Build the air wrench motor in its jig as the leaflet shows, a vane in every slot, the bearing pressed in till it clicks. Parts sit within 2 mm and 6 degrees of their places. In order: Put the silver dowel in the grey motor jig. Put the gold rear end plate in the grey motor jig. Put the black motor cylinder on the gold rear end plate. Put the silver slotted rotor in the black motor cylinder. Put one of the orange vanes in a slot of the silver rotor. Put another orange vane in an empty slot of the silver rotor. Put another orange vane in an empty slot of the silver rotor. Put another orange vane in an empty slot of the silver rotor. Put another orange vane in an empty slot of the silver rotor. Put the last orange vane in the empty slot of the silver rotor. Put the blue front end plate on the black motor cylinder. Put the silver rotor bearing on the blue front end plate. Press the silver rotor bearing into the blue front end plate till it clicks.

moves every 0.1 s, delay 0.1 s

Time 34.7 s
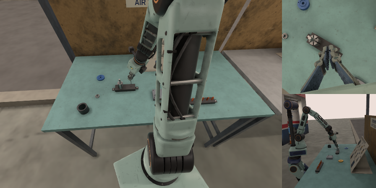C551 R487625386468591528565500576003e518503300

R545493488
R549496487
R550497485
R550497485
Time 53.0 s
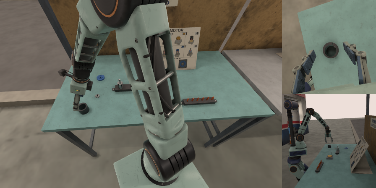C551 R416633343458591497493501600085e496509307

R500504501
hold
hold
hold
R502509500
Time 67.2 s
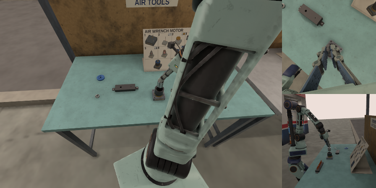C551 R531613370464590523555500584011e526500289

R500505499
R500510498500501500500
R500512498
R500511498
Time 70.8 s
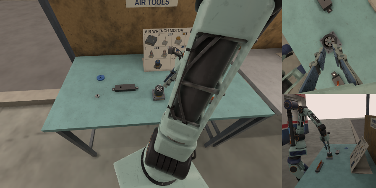C551 R539619368466594506518500598024e531503298

R520506493500468492500
R521506494501468493500
R521506495502468493500
R521505494503469493500
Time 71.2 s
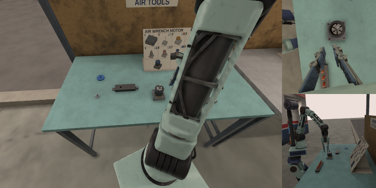C551 R548622365477597492468500595024e533505304

R520505494504469493500
R521505494504468494500
R521505494505468494500
R521505495506468495500
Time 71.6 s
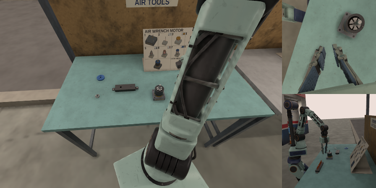C551 R558624363491599491427500568024e534505304

R520504495506468496500
R520505495506469497500
R521506495507468497500
R521508494507469498500
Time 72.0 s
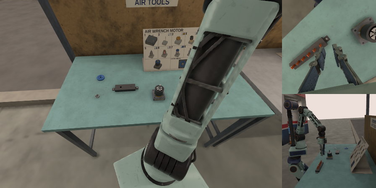C551 R567627360499600498403500526024e535504300

R516514496506476499500
R511518498504483500500
R505512498502491500500
R501504499
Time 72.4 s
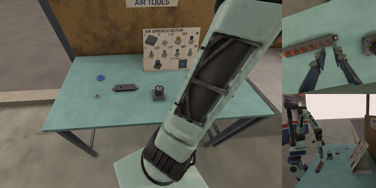C551 R573633359499600506400500492024e539505299

hold
hold
hold
R500507500
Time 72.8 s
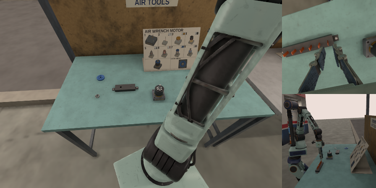C551 R573633359499600506400500492024e539505299

R501514500
R501515501
R500511500
R500506500
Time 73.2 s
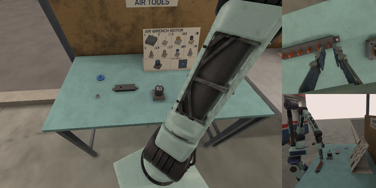C551 R573638359499600506400500492024e541506302

R500502500
hold
R500500500500500500476
hold
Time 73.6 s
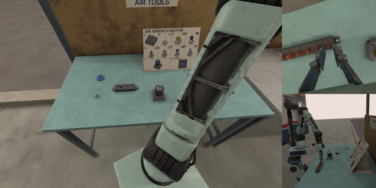C551 R573640359499600506400500492024e542507303

hold
hold
hold
hold
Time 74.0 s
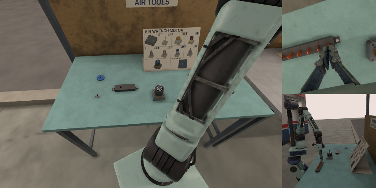C551 R573640359499600506400500492002e542507303

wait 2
R500489500
R499478500500498500500
R495472501500492500500
R490472502500484500500
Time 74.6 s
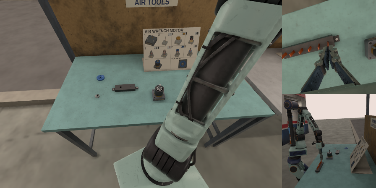C551 R573635359499600506400500491002e540505300

R484477503500475500500
R480485503500470500500
R480491504499468500500
R480494503499467500500
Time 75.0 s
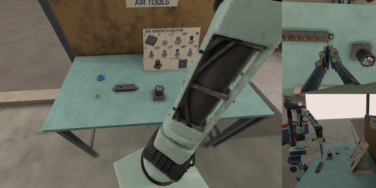C551 R566624360498600506412501453002e535502294

R479494504500466501500
R479494503500466501500
R480495503500467500500
R479495503500467500500
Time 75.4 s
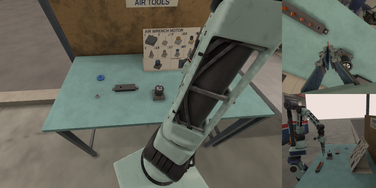C551 R557622361495600503447500415002e533502293

R479495504500467501500
R480495504500467501500
R480495503500467500500
R479494503501467500500e500499498
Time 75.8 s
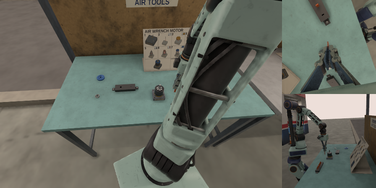C551 R548620363494600500495500400002e532501293

R479495503501467501500
R480495503500467501500
R479495504500467500500
R479495504500467500500
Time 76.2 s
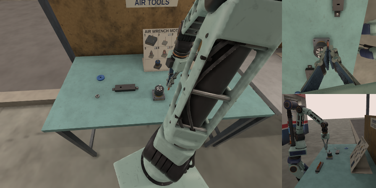C551 R538617364494600497545500411002e532501293

R479495503500467500500
R480496503500468500500
R483501503501472501500
R487506502500478501500
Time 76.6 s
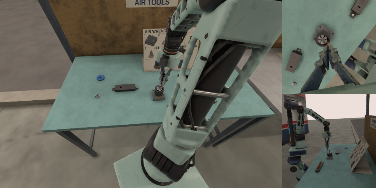C551 R530615366497600495582500443002e531502294

R493506501500488500500
hold
hold
hold
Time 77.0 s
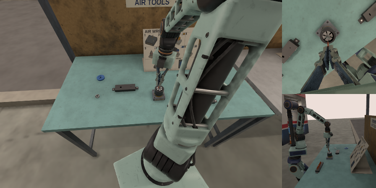C551 R527617366497600494590500456002e531502295

R502506501
R503512502
R503513501
R501509500
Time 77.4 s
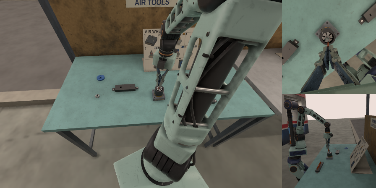C551 R528621367497600494590500456002e533503298

R500506499
R500505500
R500503500
R500501500
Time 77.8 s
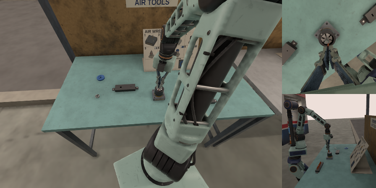C551 R528623367497600494590500456002e533503299

hold
hold
R500505500501500499500
R500509500502500499500
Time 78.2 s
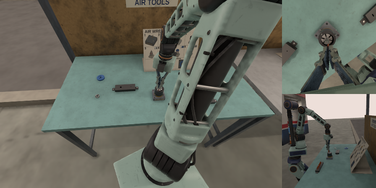C551 R528624367498600495590500456002e533503299

R499511499502499499500
R499511499503499499500
R500511499503500499500
R500510499502500499500
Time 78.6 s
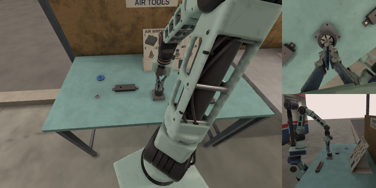C551 R528629366499600499590500457002e533504300

hold
R500501500501500500514
R500500500501500500509
R499500500500500500500
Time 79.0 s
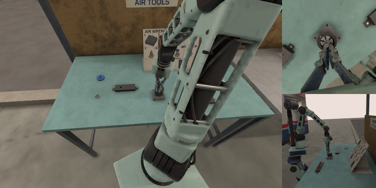C551 R528631366500600500590500457006e533504300

hold
R500500500
hold
hold
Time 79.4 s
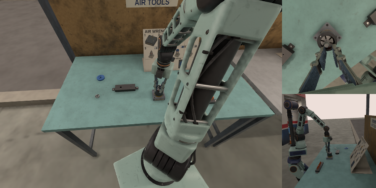C551 R528631366500600500590500457017e533504300

hold
hold
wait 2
R500489500
R501477500500501500509
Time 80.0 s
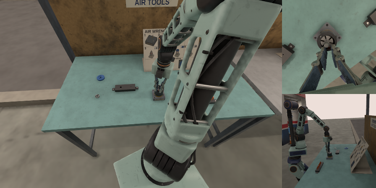C551 R528630366500600500590500457015e533503299

R505474499500507500500
R510477499499514500500
R517488498499522500500
R521498497499529501500
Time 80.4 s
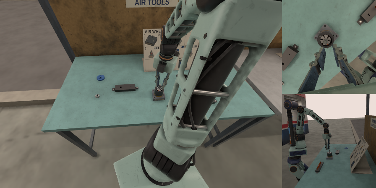C551 R530621366500600500585500447024e530501294

R523502497499532501500
R524503498499533500500
R523503497499532500500
R523503497500532501500
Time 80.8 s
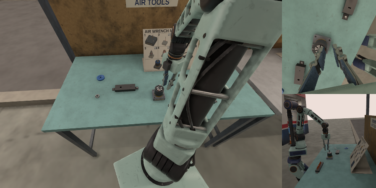C551 R541621365499600499547500411024e532502294

R523503497500532501500
R523503497499533500500
R523503497499532500500
R523503497500532500500
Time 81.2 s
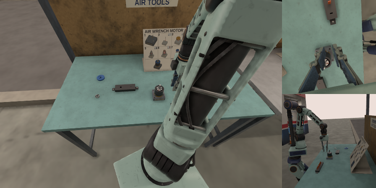C551 R551622363497600500498500400024e534502294

R523502497500532500500
R522502497500531501500
R523503497501532501500
R524503497501532500500e508502500
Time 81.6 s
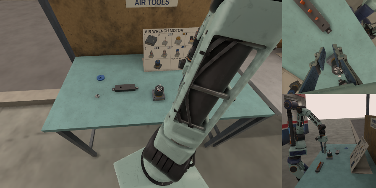C551 R560623362496600501457500410024e535502295

R523503497500532500500
R523503497500532500500
R522504497500532500500
R523506497501532500500
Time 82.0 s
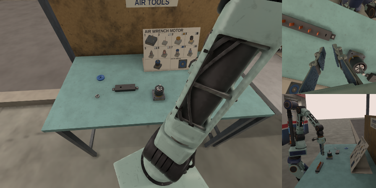C551 R571624361497600504415500447024e539504296

R522513498501530500500
R519519497500527500500
R514522498500519500500
R507521499501509499500
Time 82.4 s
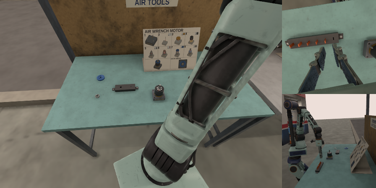C551 R580631360499600505401499487024e543506301

R502514499500503499500
hold
R500500500500500500500
hold
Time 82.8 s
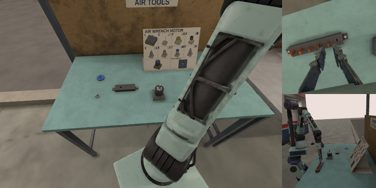C551 R581635359500600506400500492024e544507302

hold
R500505500
R500509501
R500510501
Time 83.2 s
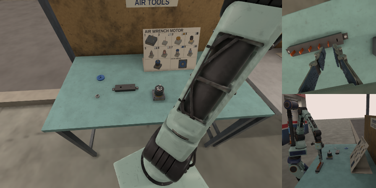C551 R581637359499600506400500492024e545508304

R500508500
R500505499
hold
hold
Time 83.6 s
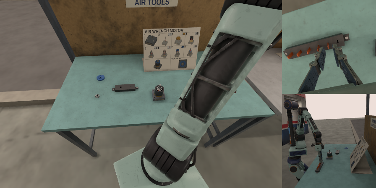C551 R581640360499600506400500492024e546508305

R500500500500500500476
hold
hold
hold
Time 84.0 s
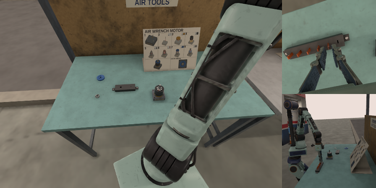C551 R581640359499600506400500492008e546508305

hold
hold
hold
hold
R500489500
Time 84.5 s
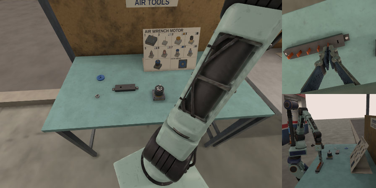C551 R581640359499600506400500492002e546508305

R500478500
R498473500500499500500
R497473501500498500500
R494470502500495500500
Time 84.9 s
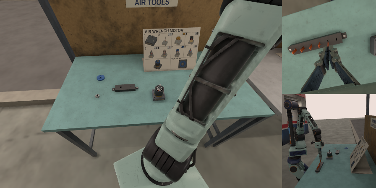C551 R581631359500600506400500491002e543506301

R489469503500491500500
R482471504500486500500
R476474505499481500500
R468478506499475501500
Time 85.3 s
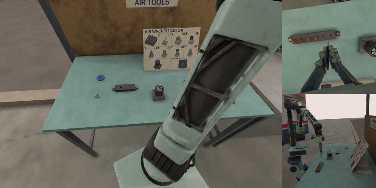C551 R573616361499600506404501471002e535502293

R462484508500470501500
R459491509500468500500
R458497508500467500500
R458500508500467501500
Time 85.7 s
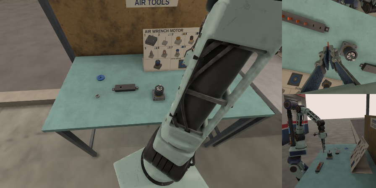C551 R556612365497600504429501430002e530500290

R458500508500468501500
R457500509500467501500
R459501508500468501500
R458502508500467501500
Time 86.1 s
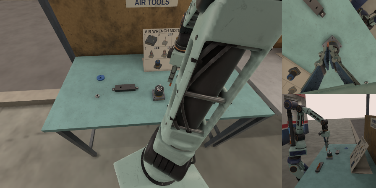C551 R540612368495600502465500406002e528500291

R460504508500469500500
R472511506500478500500
R484517504501487501500
R493513502501494501500
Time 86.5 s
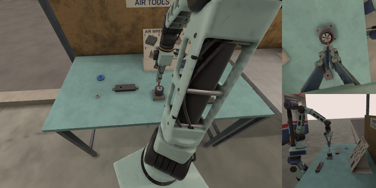C551 R525616371494600499506500400002e528502296

hold
hold
hold
hold
R502506500
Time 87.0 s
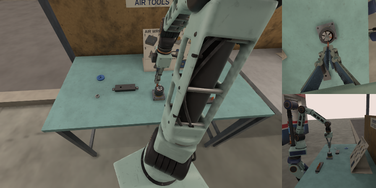C551 R524617371494600500507500400002e528502296

R503512500500499500500
R503512500
R501508500
R500506500e505502503
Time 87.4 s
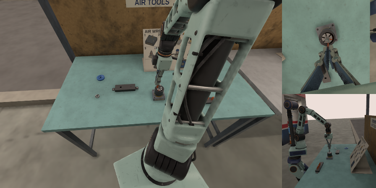C551 R525622371494600500508500400002e529503299

R500506500
hold
hold
hold
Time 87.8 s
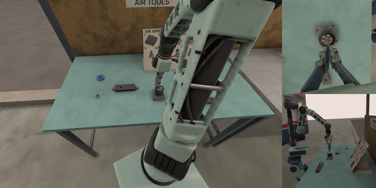C551 R525623371494600500508500400002e530503300

R499505500500500499500
R499510500500500498500
R499511500500501497500
R499511500500501497500
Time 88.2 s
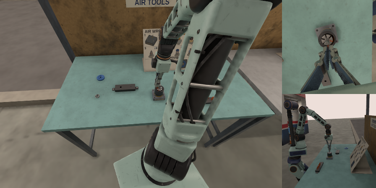C551 R525626371496600499508500400002e530504302

R499511500501500497500
R500510500
R499505499500500499500
R500502500500500499514
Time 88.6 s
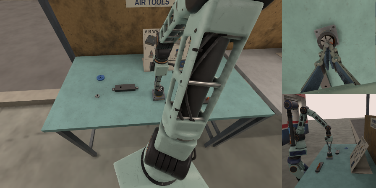C551 R525630371499600500508500400002e530505304

R500500500500500500509
hold
R500500500500500500500
hold
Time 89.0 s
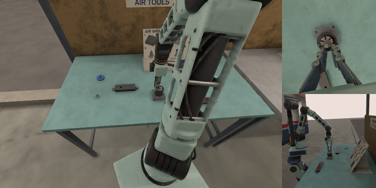C551 R525631371500600500508500400015e530505304

hold
hold
R500489500
R501478500500501500509
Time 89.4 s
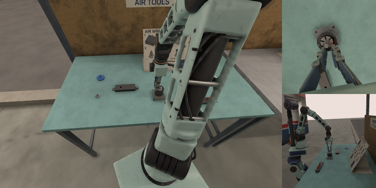C551 R525629371500600500508500400015e529504302

R506473499500504500500
R513476498500509500500
R526487496500518501500
R539497493499527501500
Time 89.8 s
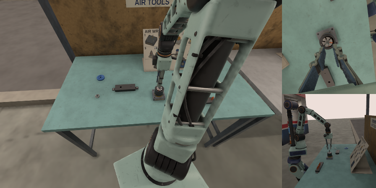C551 R531619370499600501492501400024e529502296

R545503492499530501500
R545503493500531501500
R545503493501531501500
R545503493501531501500
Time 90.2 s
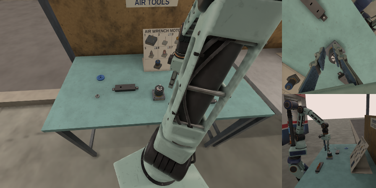C551 R550620367497600502448500415024e532502296

R544503492500531500500
R544503492500531500500
R543503493501530500500
R544504493501530500500
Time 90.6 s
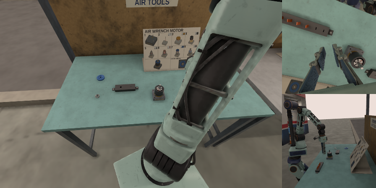C551 R570622363497600503414500448024e537503297

R543507493501529500500
R540512493501527500500
R529518495501520499500
R519523497501514499500
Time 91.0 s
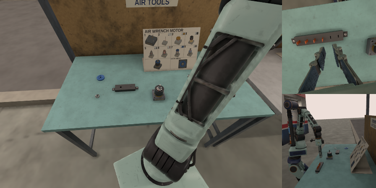C551 R585626361498600506402499482024e541505300

R510524498500508499500
R504520499
R501512500
R500504500500500500500
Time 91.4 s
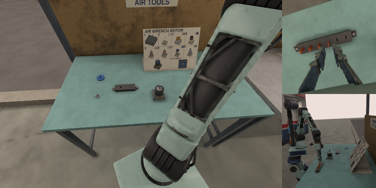C551 R589636360500600506400500492024e547509305

hold
hold
hold
R500504500
R500509500
